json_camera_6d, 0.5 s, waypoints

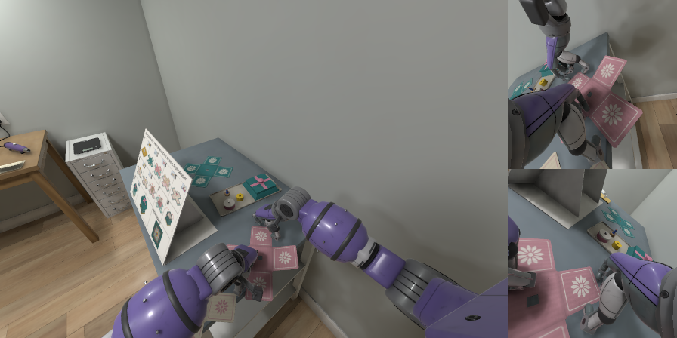R 45 224 657, 8 85 52, -64 -36 68, 34, tips 16 13 109, 15 82 110, 6 43 74, -10 40 66. L -22 314 536, -4 86 51, -37 46 -81, 33, tips 15 -14 110, 15 -80 110, 6 -44 75, -10 -41 66. Base. Camera 576, 0 -80 -60
{"right": {"position": [0.045, 0.224, 0.657], "rotation": [-0.767, 0.386, -0.513, -0.638, -0.361, 0.681], "gripper": 0.034, "thumb": [0.016, 0.013, 0.109], "index": [0.015, 0.082, 0.110], "middle": [0.006, 0.043, 0.074], "ring": [-0.010, 0.040, 0.066]}, "left": {"position": [-0.022, 0.314, 0.536], "rotation": [0.928, 0.220, -0.302, -0.372, 0.460, -0.806], "gripper": 0.033, "thumb": [0.015, -0.014, 0.110], "index": [0.015, -0.080, 0.110], "middle": [0.006, -0.044, 0.075], "ring": [-0.010, -0.041, 0.066]}, "base": [0.000, 0.000, 0.000]}

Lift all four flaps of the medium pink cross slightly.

{"right": {"position": [0.043, 0.203, 0.625], "rotation": [-0.764, 0.386, -0.517, -0.641, -0.360, 0.678], "gripper": 0.033, "thumb": [0.016, 0.014, 0.109], "index": [0.015, 0.079, 0.111], "middle": [0.006, 0.043, 0.074], "ring": [-0.010, 0.040, 0.066]}, "left": {"position": [-0.022, 0.318, 0.538], "rotation": [0.927, 0.221, -0.302, -0.372, 0.449, -0.813], "gripper": 0.036, "thumb": [0.015, -0.014, 0.110], "index": [0.014, -0.087, 0.112], "middle": [0.006, -0.043, 0.074], "ring": [-0.010, -0.040, 0.067]}, "base": [0.000, 0.000, 0.000]}
